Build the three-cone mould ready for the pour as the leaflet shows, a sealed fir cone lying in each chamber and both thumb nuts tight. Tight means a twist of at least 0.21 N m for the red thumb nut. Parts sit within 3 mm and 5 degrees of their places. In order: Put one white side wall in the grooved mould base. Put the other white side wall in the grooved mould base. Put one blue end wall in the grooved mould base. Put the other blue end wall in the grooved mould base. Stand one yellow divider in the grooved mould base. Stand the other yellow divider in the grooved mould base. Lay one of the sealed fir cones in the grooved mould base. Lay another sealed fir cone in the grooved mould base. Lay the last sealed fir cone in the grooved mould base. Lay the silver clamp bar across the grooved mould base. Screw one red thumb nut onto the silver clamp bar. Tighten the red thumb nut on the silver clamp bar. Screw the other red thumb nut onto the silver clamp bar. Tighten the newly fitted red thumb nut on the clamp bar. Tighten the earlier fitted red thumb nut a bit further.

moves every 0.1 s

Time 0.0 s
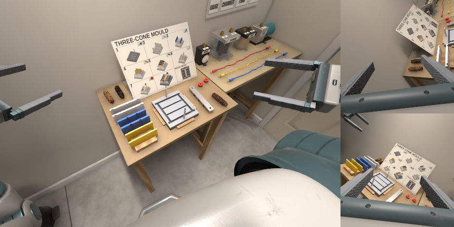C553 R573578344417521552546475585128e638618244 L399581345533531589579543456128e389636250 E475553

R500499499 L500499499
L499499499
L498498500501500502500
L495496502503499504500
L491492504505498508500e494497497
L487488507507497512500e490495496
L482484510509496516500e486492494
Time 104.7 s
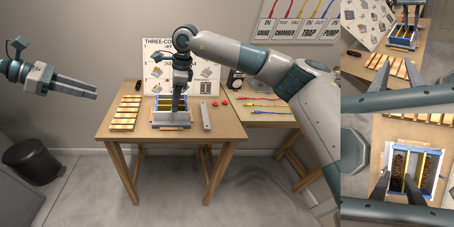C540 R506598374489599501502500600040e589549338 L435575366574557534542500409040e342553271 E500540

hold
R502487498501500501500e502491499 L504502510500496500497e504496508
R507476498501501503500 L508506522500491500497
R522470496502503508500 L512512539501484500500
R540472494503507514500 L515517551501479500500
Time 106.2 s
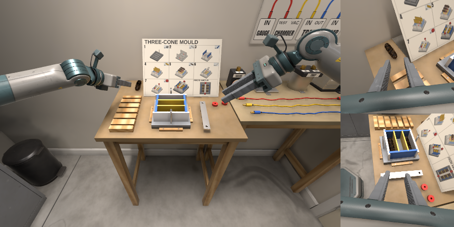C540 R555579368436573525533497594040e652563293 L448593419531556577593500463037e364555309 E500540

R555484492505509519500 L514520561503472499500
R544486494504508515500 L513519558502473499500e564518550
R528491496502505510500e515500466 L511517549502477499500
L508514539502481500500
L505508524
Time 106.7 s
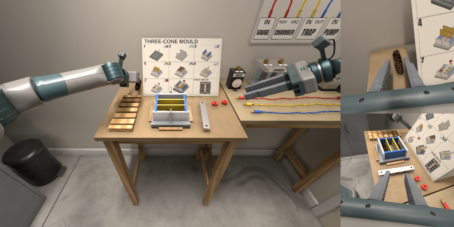C540 R571575366426558535543500591040e662564273 L453600440506554584600500494037e385560326 E500540

L501504512501493500500
L499501504
hold
hold
hold
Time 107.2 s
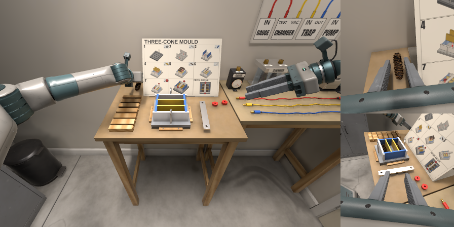C540 R572575366426557535543500590040e662564273 L453602444500553585600500500037e390562329 E500540

hold
hold
R498499499 L498499499
R497499499
hold
L498499499
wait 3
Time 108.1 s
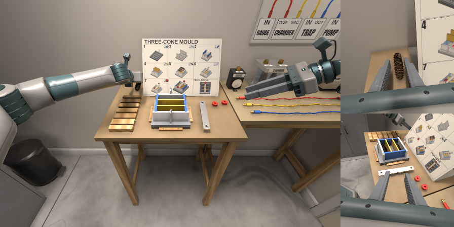C540 R571575366426557535543500590040e662564273 L453602444500553585600500500037e390562329 E500540

L500511499
L500522498500499500500
L500531498
L500531498
L499522498
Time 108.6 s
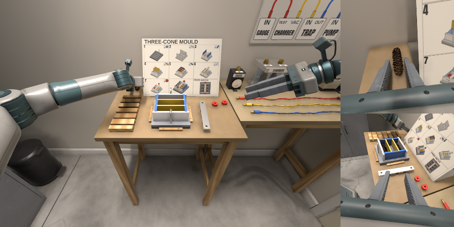C540 R571575366426557535543500590040e662564273 L453609443500553585600500501037e390566329 E500540

L499513498
hold
L499501499500500500463
hold
hold
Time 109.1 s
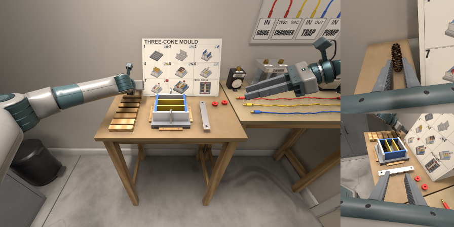C540 R571575366426557535543500590040e662564273 L453612443500553585600500501027e391568329 E500540

hold
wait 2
L499486499
L499472499
L499451499e500474502
R499498498 L499437498e499464502
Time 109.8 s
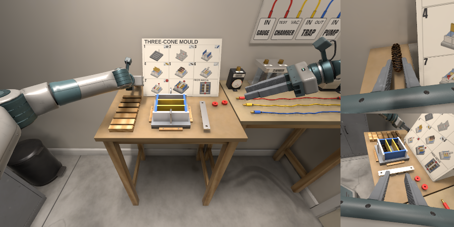C540 R571575366426557535543500590040e662564273 L453605443500553585600500501027e390566329 E500540

L499428495499498500500e502457502
L498428490498495500500e503458501
L497441478496489499500e508462503
L496460466493483499500
L498479458492478498500
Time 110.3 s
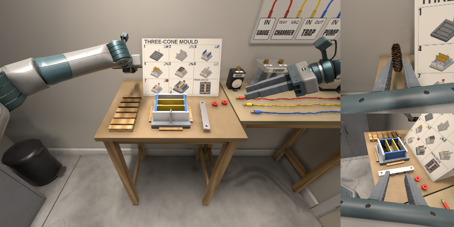C540 R571574366426557535543500590040e662564273 L452582437491557582599499512027e391550329 E500540

L501491456491476497500
L507498457491475496500
L512501459491474495500
L519501462491474494500
L525501465492474493500
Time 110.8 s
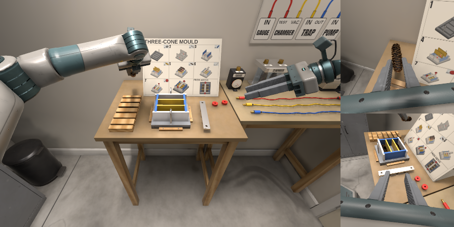C540 R571574366426557535543500590040e662564273 L456581422470567568590496543027e401545334 E500540

L531501468492474493500e553491517
L534502469493475492500e553483514
L536501470493475492500e553475510
L536501470494475491500e553470507
L537500470494475491500e552467503
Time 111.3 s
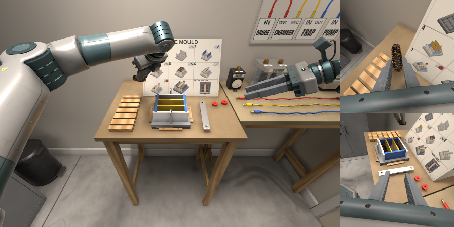C540 R571575366426557535543500590040e662564273 L469582411458576550571493570027e420539338 E500540

L537500470494475491500e553468501
L537500470494475491500e553469499
L537499470493475491500e551472496
L538499469493475491500e552475495
L538499469494475491500e552477494
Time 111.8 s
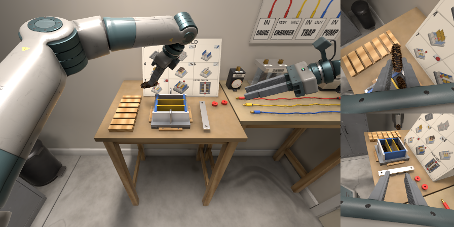C540 R571575366426557535543500590040e662564273 L484583400455585528543493590027e438527338 E500540

L539500469494475491500e550479492
L539499470494475491500e548481490
L539499471494476491500e546485490
L537499473494477491500e543488490
L532499476495480492500e535493492
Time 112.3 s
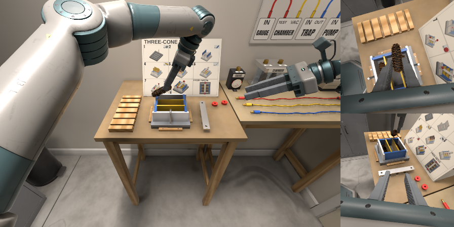C540 R571575366426557535543500590040e661564273 L498583389459591507512498599027e455519334 E500540

L525499481496484494500
L516499487498490496500
hold
hold
hold
hold
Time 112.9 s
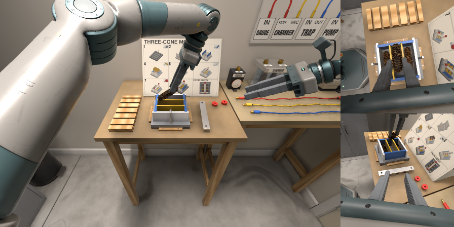C540 R571575366426557535543500590040e661564273 L504583386463593500501500600027e461518333 E500540

L499508498
L498517498500499499500
L498525498
L497528499500499498500
L498526499
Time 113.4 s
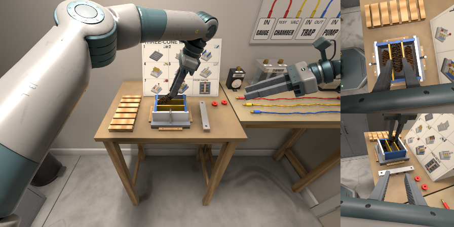C540 R571575366426557535543500590040e661564273 L504589385463593500500500600027e460521334 E500540

L498523498
L498519498
L497516498
L497511498
L497506499
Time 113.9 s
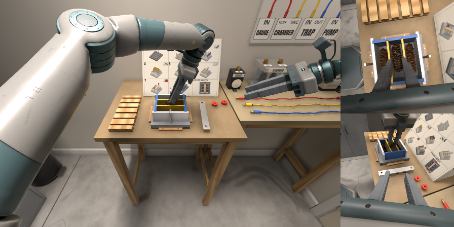C540 R571575366426557535543500590040e661564273 L504597385464593500500500600027e458524336 E500540

hold
hold
L497502499499500500513
hold
L498501499
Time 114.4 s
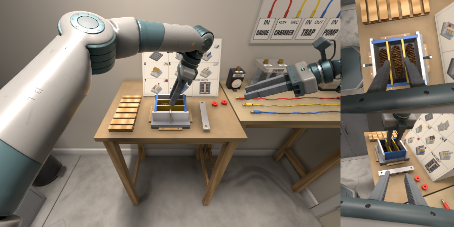C540 R571575366426557535543500590040e661564273 L503598385464593499500501600040e458525336 E500540

hold
hold
hold
hold
hold
L499499499501500496460
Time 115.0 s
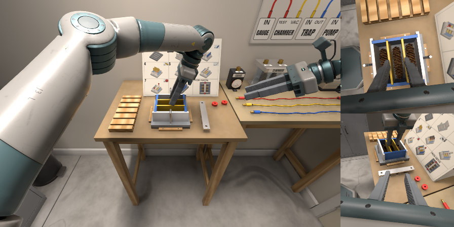C540 R571575366426557535543500590040e661564273 L503598385464593499500501600040e458525336 E500540

L500500499501500492500
L501500499501500487500
L501500499500500482500
L502500499500500479500
L503501499500500478500
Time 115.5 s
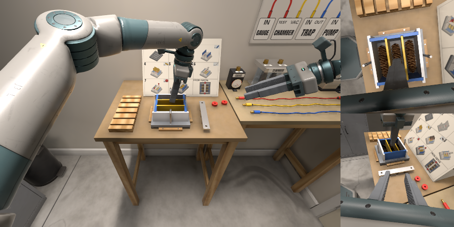C540 R571575366426557535543500590040e661564273 L504598385482598500500500600000e447524337 E500540

L503506499501500480500
L502512499501500484500
L502517498500500489500
L500518498
L500513499
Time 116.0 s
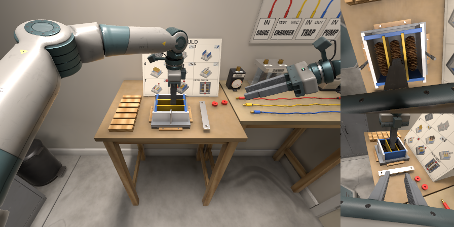C540 R571575366426557535543500590040e662564273 L506603385500600500500500600000e435528338 E500540

hold
L498502499
L496500499
hold
L497499500
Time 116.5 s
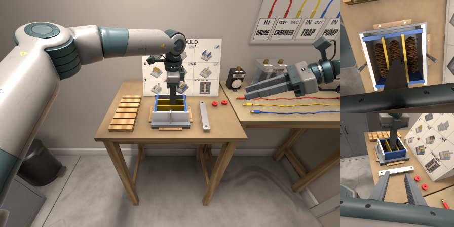C540 R571575366426557535543500590040e662564273 L505604385500600500500500600000e433529338 E500540

L498493499
L499485499
L499478499
L499474499
L499477499
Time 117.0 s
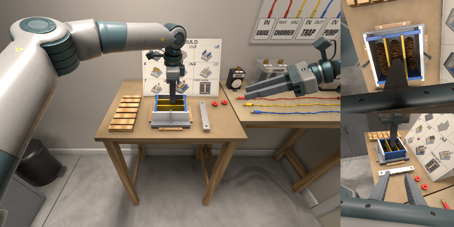C540 R571575366426557535543500590040e662564273 L505598385500600500500500600000e434527338 E500540

L499480499500500500540
L499486498
L499489498
hold
hold
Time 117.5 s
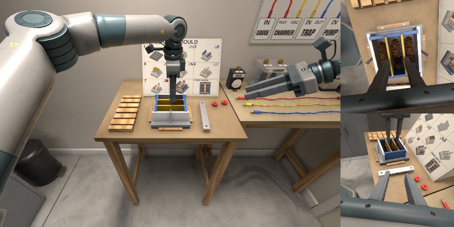C540 R571575366426557535543500590040e662564273 L505594385500600500500500600040e434524337 E500540

hold
hold
L499499489501500500460
L500500478
L500505469
L501511466
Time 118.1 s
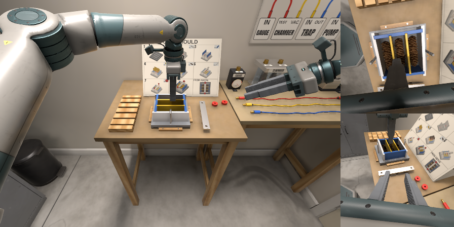C540 R571575366426557535543500590040e662564273 L505594381500600501500499600000e432523336 E500540

L501519474
L500525484
L499526492
L499523497499501499500
L499514498
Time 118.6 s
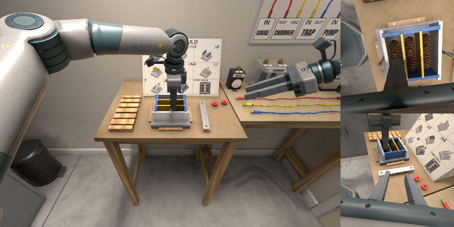C540 R571575366426557535543500590040e662564273 L505602375500600501500499600000e429526337 E500540

hold
L498502499
L497500499
hold
L497499499
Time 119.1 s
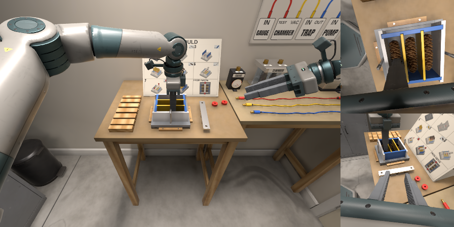C540 R571575366426557535543500590040e662564273 L505604375501600500501500600000e428527337 E500540

L497493499
L498486499
L499478499
L499475499
L499477499
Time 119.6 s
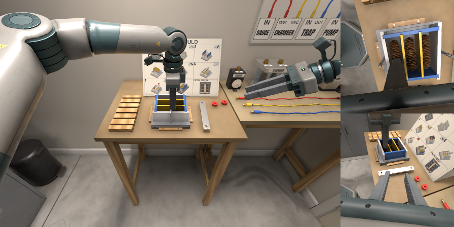C540 R571575366426557535543500590040e662564273 L505599374501600500501500600000e428524336 E500540

L499481499500500500540
L499485499
L499489499
hold
hold
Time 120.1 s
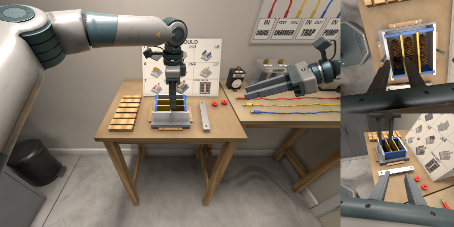C540 R571575366426557535543500590040e662564273 L505594375501600500501500600040e428522335 E500540

hold
hold
R495502501500504500506 L495493498501503501500
R491506504500509500500 L489487498503508503500
R485512508500515499500 L480485497505517505500
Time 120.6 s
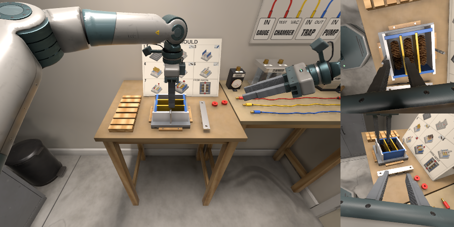C540 R570576367427557538547501588046e662564273 L503592374499600501505499600040e428521335 E500540

R481515511500519499500 L472487497507525508500
R478517513500523499500 L466491497507530509500
R476518514500524499500 L463493497508533511500
R476519513500525500500 L462493497508534511500
R476519513500525500500 L462492497509535511500
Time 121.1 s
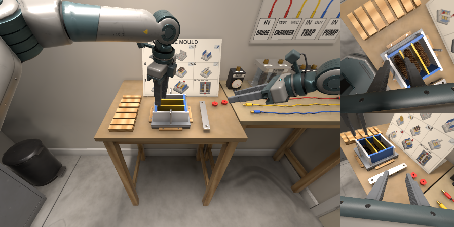C540 R562583372443559557571500571046e660565276 L491589374490599514544492589040e420517332 E500540

R477519513500526500500 L462493497508535511500
R477518513500526500500 L463492497508535511500
R477518513500526500500 L463493497508534511500e467492485
R477518513500526500500 L464492497509534511500
R478517513500526500500e462519553 L464492497509534511500
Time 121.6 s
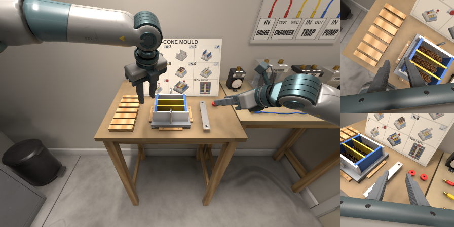C540 R554591377464560572590501544046e653571290 L477586373486594531580492559040e407513327 E500540

R478517512500526500500e456519555 L465492497509535510500
R478518512500527500500e451519556 L466492497509534509500
R478518511500526499500 L467493497510534507500
R479518510500526499500 L468492497510533504500
R480517509500524499500 L470493497511532501500
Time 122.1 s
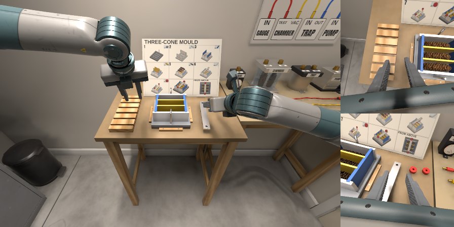C540 R546599382490560579599501512046e635578310 L465584373495588547598496518040e389514318 E500540

R483514507500521499500 L472492497511531499500
R486511505500516499500 L474493496511530497500
R492507503500511499500 L476492496511529496500
L476492495510529496500e443532454
L477492495510529495500e447532451
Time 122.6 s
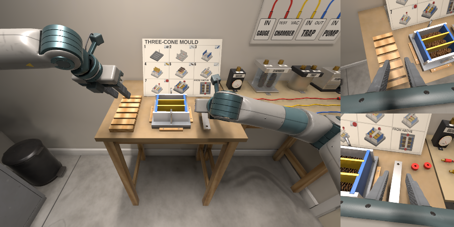C540 R542603384505560580600500494046e621583321 L455581372519580556597493478040e366524303 E500540

L477492494510529495500
L477492494511529495500
R500499499 L477492494511529495500
L477492494511529495500
L477492493510529495500
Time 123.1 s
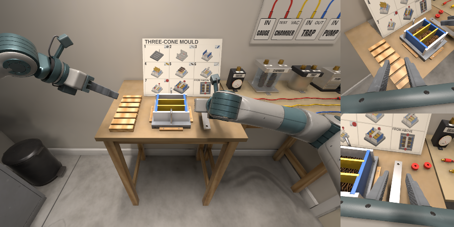C540 R542603384505560580600500494046e620583322 L447579370545571554581492442040e349537284 E500540

L476492493510529495500
L476491492511529494500
L477490492511529494500
L478491492511527495500
L482492493509523496500
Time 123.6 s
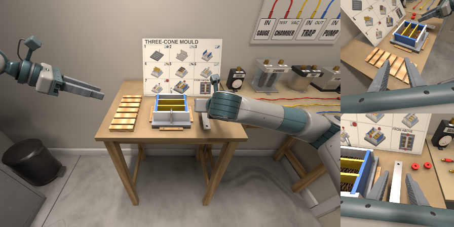C540 R542602384505560580600500494046e620583322 L438576367568561541554497416040e342547272 E500540

L486493494508518497500
L492495495505512498500
hold
L499498498
hold
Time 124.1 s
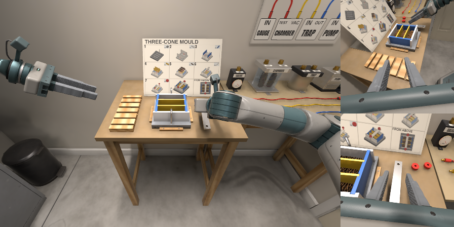C540 R542603384505560580600500494046e620583322 L434575366574557535543500409040e341550270 E500540

hold
hold
hold
hold
R502499499 L502499499
R503499499 L503499499
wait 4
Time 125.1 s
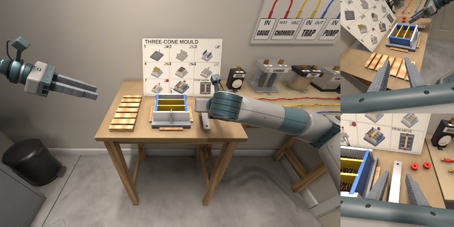C540 R542603384505560580600500494046e621583322 L435575366574557535543500409040e341550270 E500540

R501511499
R501523499
R502532499
R501532500
R501524499
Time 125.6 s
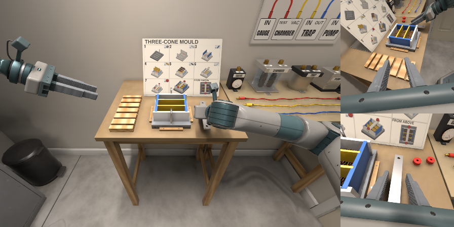C540 R543611384505560580600500494046e621587320 L435575366574557535543500409040e341550270 E500540

hold
hold
R501501499501500501460
R501500499500500501460
R501499499500500500460
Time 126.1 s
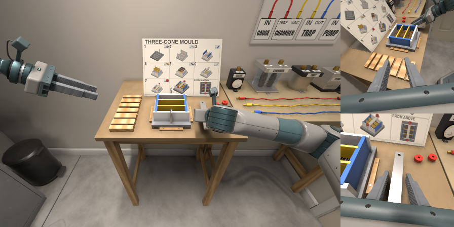C540 R543614384505560580600500494046e622590318 L435575366574557535542500409040e341550270 E500540

R501499499500500500500
hold
hold
hold
R500499499500500500490
R500499499500500500490
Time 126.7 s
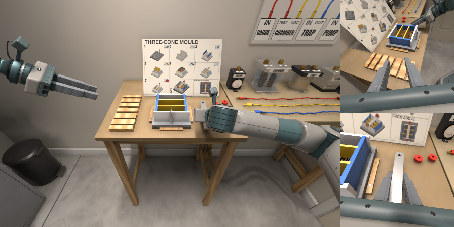C540 R543614384505560580600500494027e622590318 L435575366574557535543500409040e341550270 E500540

R500499499500500500490
hold
R501499499
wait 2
R501486499e499489504
R501472499e499482507
R498453500e496469513
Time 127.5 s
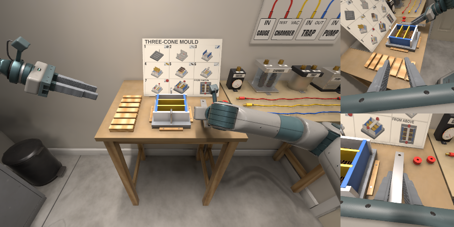C540 R543610384505560580600500494027e621588319 L435575366574557535542500409040e341550270 E500540

R492443500e492451519
R476443501500499500500e481436527
R459452503500498500500e470430531
R443468504500497500500e455437533
R433482506500497500500e445448532
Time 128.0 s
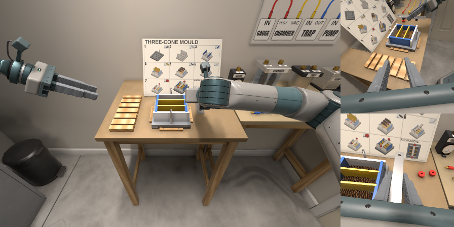C540 R530593385503560580600500496027e613567329 L435575366574557535543500409040e341550270 E500540

R430491506500497500500e439465529 Le501498502
R431495506500497500500e439467525
R441496505500497500500e447476518 Le501500503
R453497503501497501500e459483512
R470499501 Le501503502
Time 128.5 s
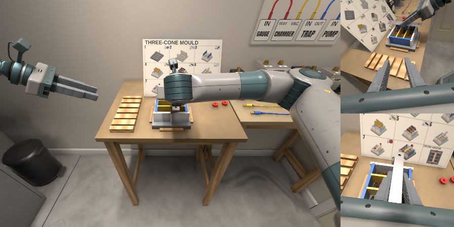C540 R507591388501560580600500499027e592554338 L435575366574557535542500409040e342549270 E500540

hold
hold
R500498499500500500500
hold
hold
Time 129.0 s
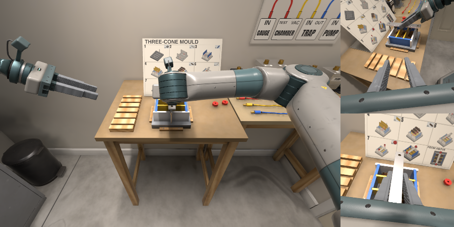C540 R504591388500560580600500500027e589553339 L435575366574557535542500409040e342549270 E500540

R499499499
R499500499
R499501499
R500502499
R501503499
